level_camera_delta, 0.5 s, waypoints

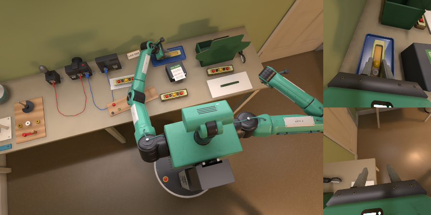R 672 1274 585, 54 82 19, 33 0 -95, 57. L 22 1422 882, 69 70 18, 25 0 -97, 28. Base. Camera 1461, -2 95 31, 100 2 0

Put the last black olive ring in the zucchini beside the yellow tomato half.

R499499500500500500500 L492475498500499501500 B500500500
